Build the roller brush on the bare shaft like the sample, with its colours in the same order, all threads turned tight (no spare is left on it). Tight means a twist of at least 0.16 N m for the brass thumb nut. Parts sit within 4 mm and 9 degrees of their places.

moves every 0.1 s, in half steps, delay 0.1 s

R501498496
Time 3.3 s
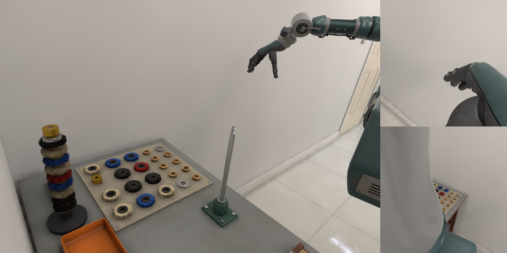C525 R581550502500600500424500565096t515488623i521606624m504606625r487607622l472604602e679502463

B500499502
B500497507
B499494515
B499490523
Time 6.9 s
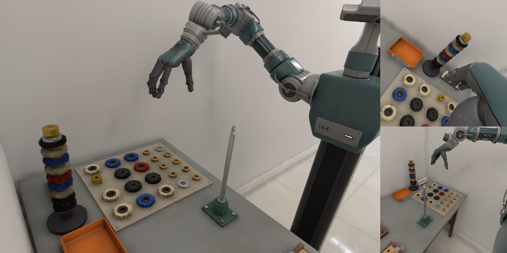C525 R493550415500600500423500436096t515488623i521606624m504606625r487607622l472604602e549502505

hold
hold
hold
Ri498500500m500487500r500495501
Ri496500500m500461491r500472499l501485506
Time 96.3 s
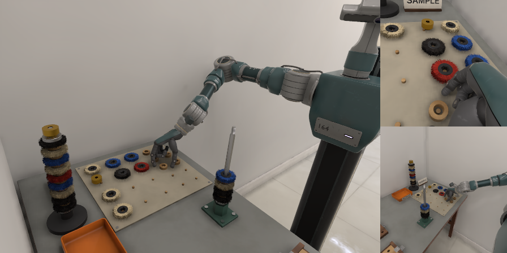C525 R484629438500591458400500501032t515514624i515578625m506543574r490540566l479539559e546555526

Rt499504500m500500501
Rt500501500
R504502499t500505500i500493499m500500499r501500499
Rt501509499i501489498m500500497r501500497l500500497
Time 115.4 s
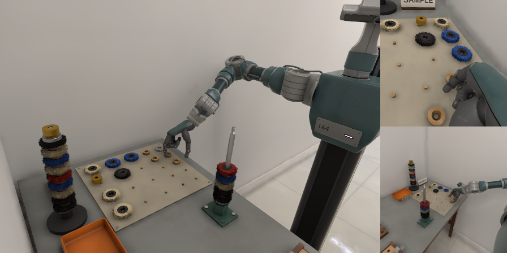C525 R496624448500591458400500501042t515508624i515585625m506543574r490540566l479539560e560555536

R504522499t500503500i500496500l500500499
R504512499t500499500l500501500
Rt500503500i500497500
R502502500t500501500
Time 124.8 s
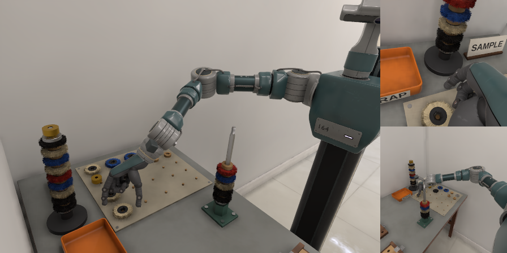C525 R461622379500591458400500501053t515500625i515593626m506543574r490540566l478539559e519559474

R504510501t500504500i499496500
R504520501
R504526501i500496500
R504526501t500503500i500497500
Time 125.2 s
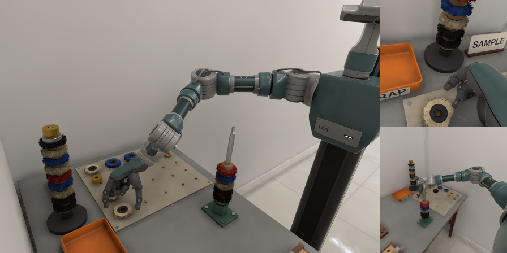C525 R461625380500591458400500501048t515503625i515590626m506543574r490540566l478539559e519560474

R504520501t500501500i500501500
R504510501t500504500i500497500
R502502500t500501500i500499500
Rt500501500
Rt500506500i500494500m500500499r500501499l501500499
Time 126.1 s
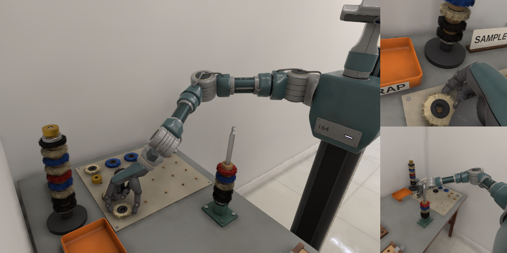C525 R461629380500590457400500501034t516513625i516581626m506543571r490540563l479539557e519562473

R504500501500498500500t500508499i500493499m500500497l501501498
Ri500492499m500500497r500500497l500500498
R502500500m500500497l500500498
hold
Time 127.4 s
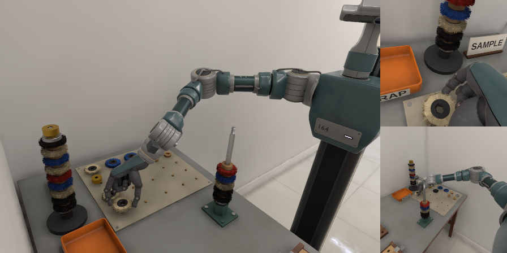C525 R462621380500590457400500501034t516513624i515580625m506545564r490542557l478541552e519560475

R545404503
R559410504
R569414505
R575418504
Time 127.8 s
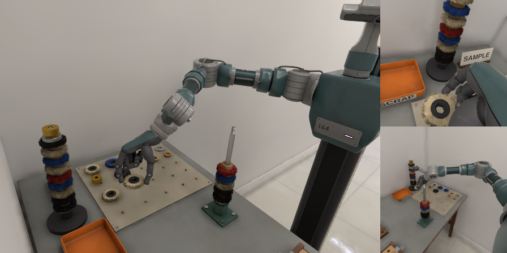C525 R472601381500590457400500501034t516513624i515580625m506545564r490542557l478541552e520551481

R577420505
R577420505
R579420505e507466512
R579420505e507464506
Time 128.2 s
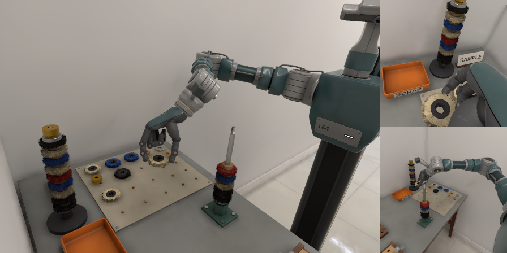C525 R488583382499590457400500501034t516513624i515580625m506545564r490542557l478541552e521545486

R577420505502500499500e506464501
R577420505
R580422503
R587432505
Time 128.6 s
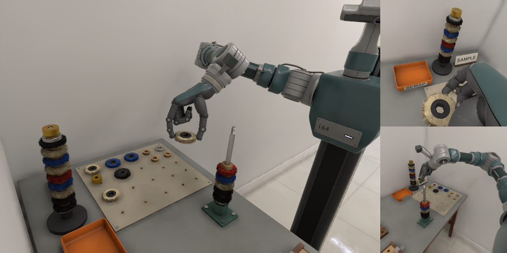C525 R504566384499591458400500501034t516513624i515580625m506545564r490542557l478541552e522537486

R595444507
R597464506
R594484505
R573496504e503478486
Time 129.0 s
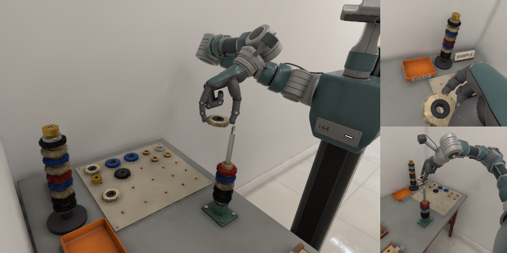C525 R522557386499591458400500501034t516513624i515580625m506545564r490542557l478541552e523530483

R551502502
R529502501
hold
hold
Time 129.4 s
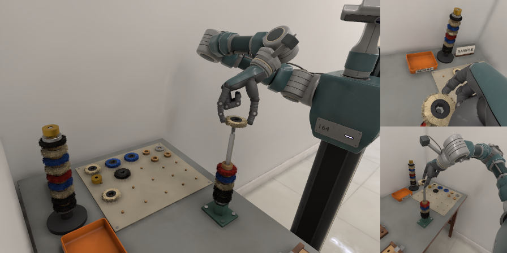C525 R533557387500591458400500501034t516513624i515580625m506545564r490542557l478541552e524526480

hold
hold
hold
R504500499
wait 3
R498498500
R494500499
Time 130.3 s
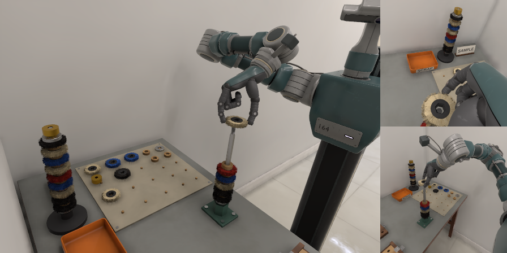C525 R533557386500591458400500501034t516513624i515580625m506545564r490542557l478541552e524526480

R496502499
R502506500
R504516499
R504524499
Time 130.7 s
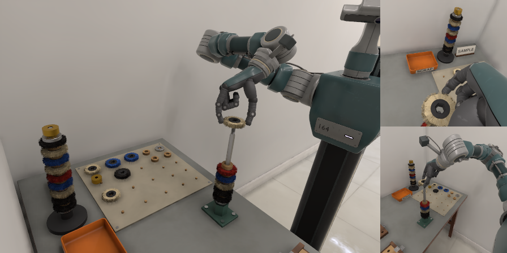C525 R532557386500591458400500501034t516513624i515580625m506545564r490542557l478541552e524527480

R502526500
R502526500
R504526499
R504530499
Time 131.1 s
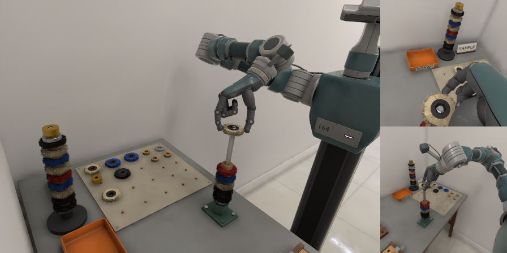C525 R532563386500591458400500501034t516513624i515580625m506545564r490542557l478541552e523530481

R502542499
R504556501
R504568501
R504572501e493530502
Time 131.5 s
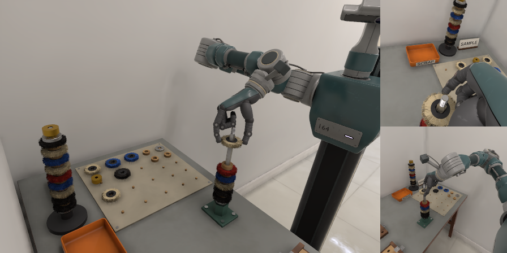C525 R532572386500591458400500501034t516513624i515580625m506545564r490542557l478541552e522534480

R504560499e493526502
R502542499e495520505
R502522500e499510504
hold
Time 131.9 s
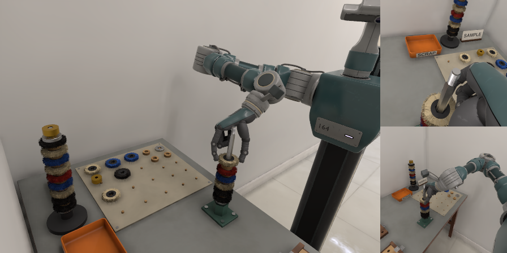C525 R532586386500591458400500501034t516513624i515580625m506545564r490542557l478541552e520539480

R504500501500500500500
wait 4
R502498499i500494500
Rt500503500i500497500
Rt500499500i501500500
Ri500501500
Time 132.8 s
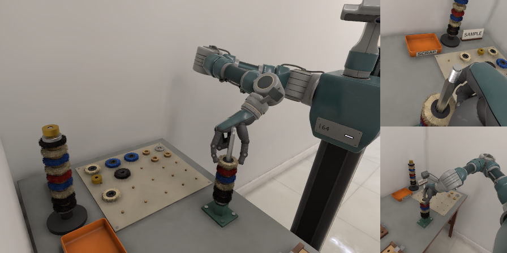C525 R532586386500591458400500501034t516513624i515581625m506545564r490542557l478541552e520540480

Rt500498500i500502500
R503496503t500498500i500502500
R502494517t500496500i500503500
R497492536t500494500i500506500m500499505r500498503l500499502
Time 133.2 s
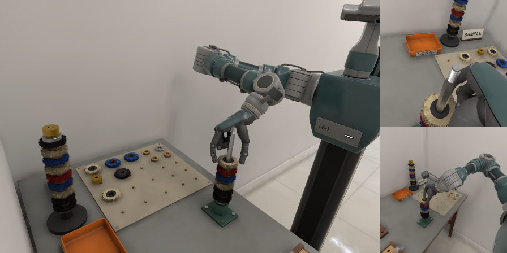C525 R532586387500591458400500501038t515510624i515583625m506545564r490542557l478541552e520540480

R478490556m500499507r500498506l501498505
R458492570m500499507r500499506
R442502576m500500505r500499503
R435514577i500501500m500500503r500500502l500500502
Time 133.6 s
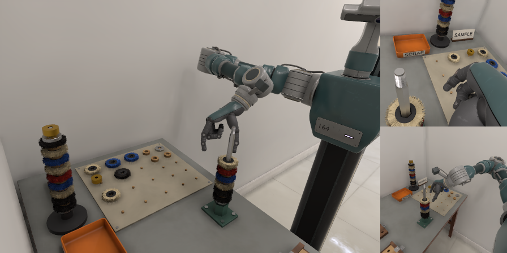C525 R525585400500591458400501501046t516505624i515588625m506543571r490540563l479539556e525542496

R432526574m500500502r500500502
R431536569l500500502
R432540567500500502500r500500502l500500502
R432540567
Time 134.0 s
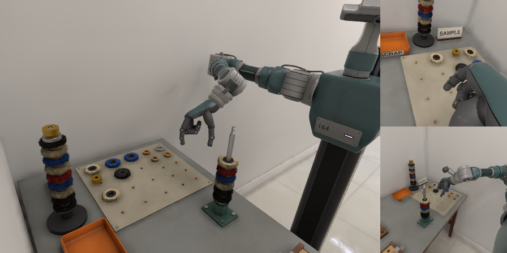C525 R510591416501591458400501500046t516505624i515589625m506543574r490540565l479539558e537550517

R431540569
R431540569
R434540568
R434540568e532510522
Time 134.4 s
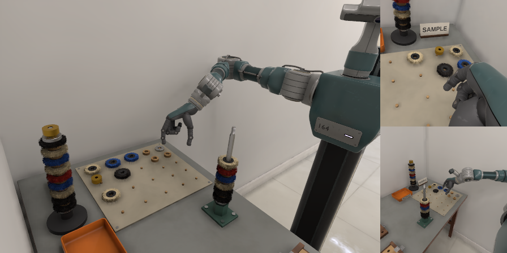C525 R494600431500591458400500500046t516505624i515589625m506543574r490540566l478539559e548554528

R432540567e523510516
R434542566e515504508
R447552555e508502502
R464562538
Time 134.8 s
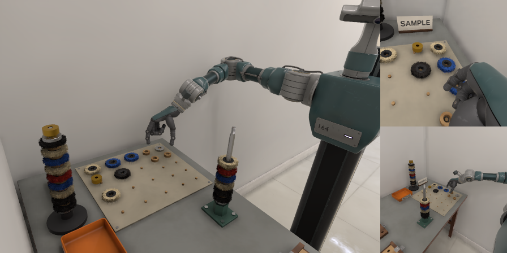C525 R479610445500591457400501500046t516505624i515589625m506543574r490540566l478539560e553555532

R481556520
R494542509
R501522502
hold
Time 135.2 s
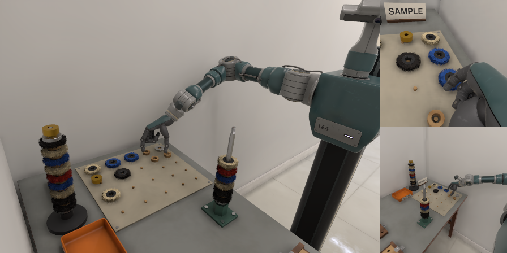C525 R474621450500591458400500500046t516505624i515589625m506543574r490540566l478539560e552555531

hold
hold
R502510499t500503500i500496500
R504524499t500508500i500491500
R504532499t500512500i500487500
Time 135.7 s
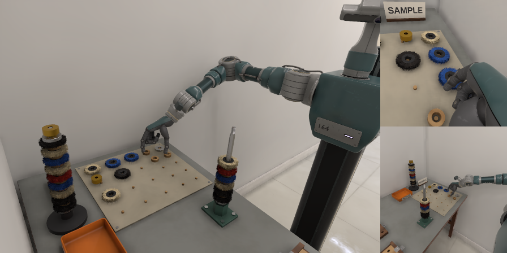C525 R475622450500591458400500500045t516505624i515588625m506543574r490540566l479539560e551555531

R502530499t500511500i500489500
R502522500t500508500i500495500
R504512501t499502500i500497500
Rt500502500
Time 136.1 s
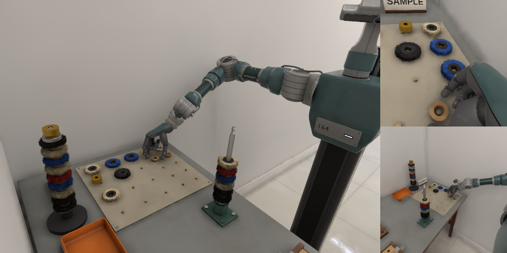C525 R475629449500591458400500500027t516517624i515575625m506543574r490540566l479539560e549555529

Ri500496500
R502500499t500506499i500492499m500500498r500500498l500500498
Rt500511498i501489498m500500497r500500497l501500497
Rt500505499i500497499m500500497
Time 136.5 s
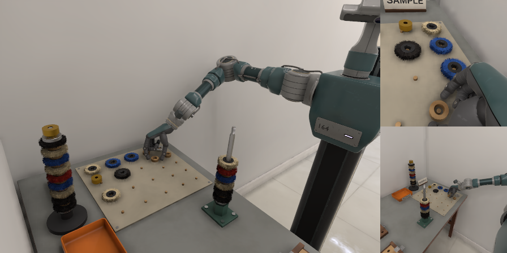C525 R475629449500591458400500501021t516521624i515571625m506543573r491540565l478539559e549555529

Rt500497501i500502501m500500497r500500497l501501498
Rt500500501i500498500m500501498r499501498l500501498
Rt500501500
Rt500503500i500496500
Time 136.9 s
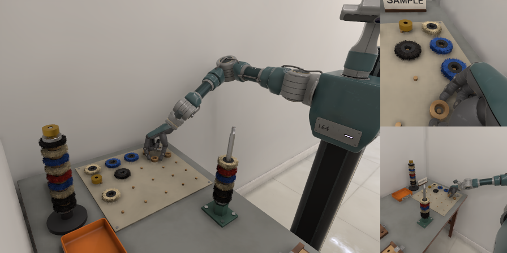C525 R475630449500591458400500500017t516524624i516568625m506543569r490540562l479540556e549555529

Ri500497500r500501499
Rt499504500
Ri500496499
Rt499505499m500500499
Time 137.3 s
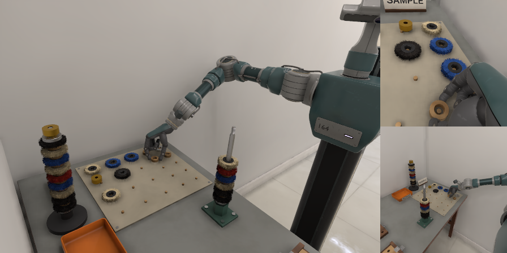C525 R475629449500591458400500500016t516524625i515566625m506544569r490541561l479540555e549555529

Ri500495499
R502492500
R502480500
R503458497
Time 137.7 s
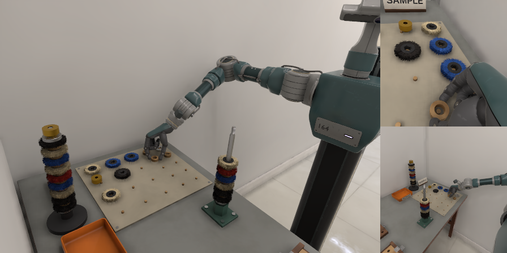C525 R475629450500591458400500501015t515525624i515566625m507544568r490541561l479540555e550555529

R508434494
R514414485
R526408471
R539412458
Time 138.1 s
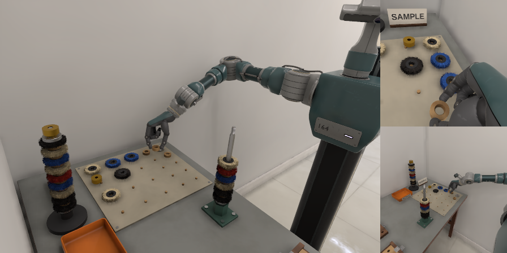C525 R477614447500591458400500501015t515525624i515566625m507544568r490541561l479540555e553555532

R550420447
R556426440t501505499i501495499
R557430438t501506499i501494499r500500499l500500499
R557430438500500500500m500500499
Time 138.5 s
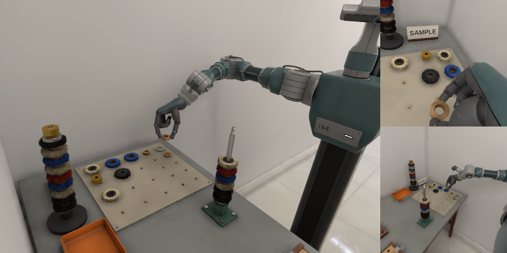C525 R487596436500591458400500501015t515525624i515566625m507544568r490541560l479540555e552554531

R557430438
R559432438
R559430438
R557430438e457470450
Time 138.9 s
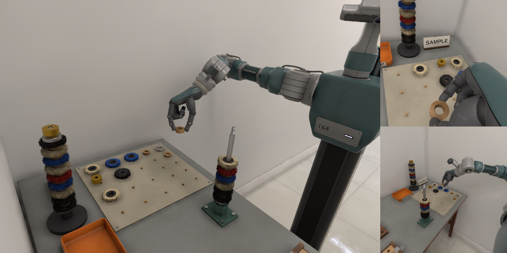C525 R500581423499591458400500501015t515525624i515566625m507544567r490541560l478540554e544552525

R557430438e456462446
R559430438e457458440
R559432438e461450433
R562438435
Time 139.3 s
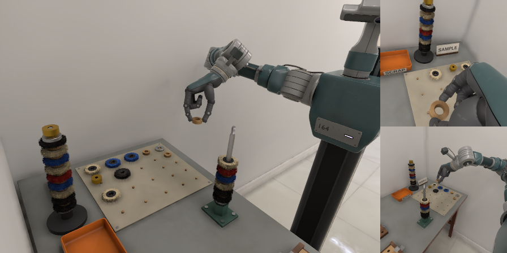C525 R512566409499591458400500501015t515525624i515566625m507544567r490541560l478540554e534544512

R567450430
R567466428
R565482430500500500500
R558494442
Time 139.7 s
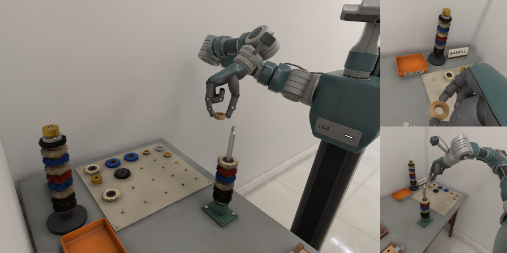C525 R526557394499591458400500501015t515525624i515566625m507544567r490541560l478540554e526532494

R544502457
R525504475
R511502490
hold
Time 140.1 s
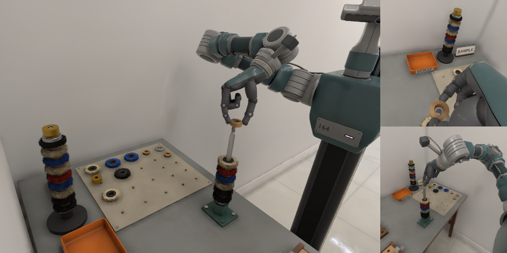C525 R533557386499591458400499501015t515525624i515566625m507544567r490541560l478540554e524527480

hold
hold
R498498500
R494498500
R496502501
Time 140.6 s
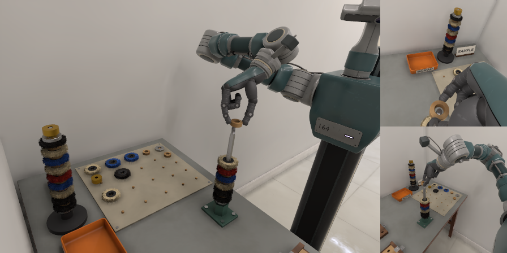C525 R533557386499591458400500501015t515525624i515566625m507544567r490541560l478540554e523527480

R500506500
R502514499
R504522499
R504524501e500506506
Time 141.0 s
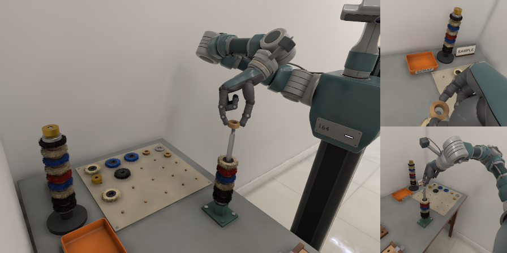C525 R532559386499591458400500501015t515525624i515566625m507544567r490541560l478540554e523528480

R504524501
R504524501
R502526499
R502534499
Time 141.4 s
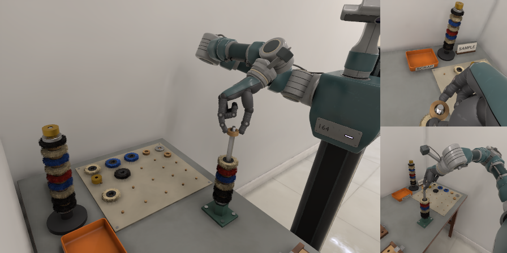C525 R532564386499591458400500501015t515525624i515566625m507544567r490541560l478540554e523530481

R504546501
R504558501
R502564499
R504554499
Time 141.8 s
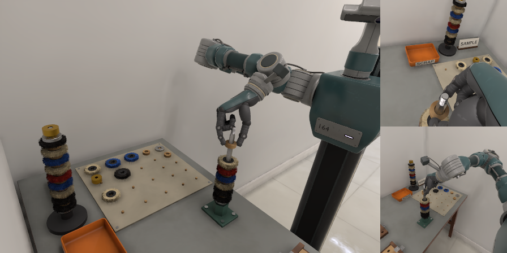C525 R532574386499591458400500501015t515525624i515566625m507544567r490541560l478540554e522534481

R504538501
R504518501
hold
hold
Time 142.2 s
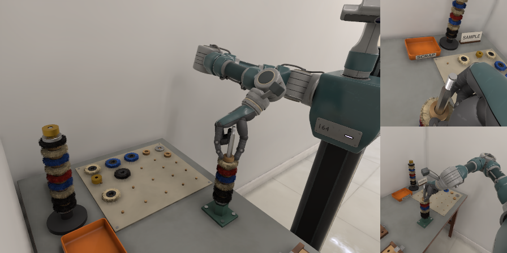C525 R532583386499591458400500501015t516525624i515566625m507544567r490541560l478540554e521539480

hold
R502500499t500503499i500497499
R502498499t499500500i500500501
Rt500499500i500501500
R503498503t500498500i500502500
R501494519t500498500i500502499
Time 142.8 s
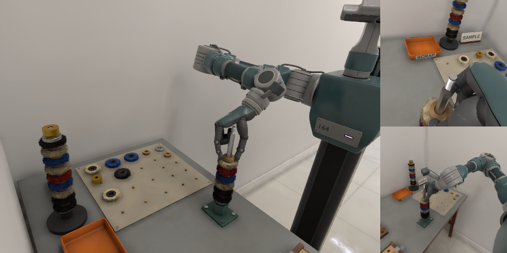C525 R532583386499591458400500501017t515524624i515567626m507544567r490541560l478540554e521539480

R496490540t500497500i500503500
R475490560t500492500i500509500m500500502r500500502l500500502e525508589
R451494572t500488500i500514500m500500505l501499503
R434504576t500484500i500517500m500500506l501498503
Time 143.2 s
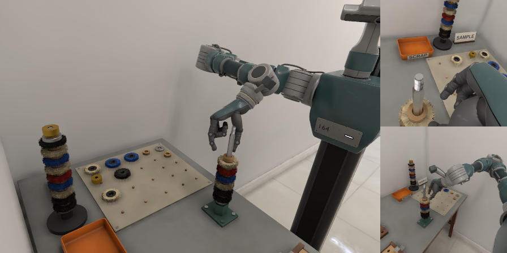C525 R527581396499591458400500501026t515518624i515574625m507544568r490541561l478540555e524540491

R424516574t500484500i500517500r500500502l501499503
R418528566m500500503r500500502l500500502
R417534560t500495500r500500502
R416538557r500500502l500500501
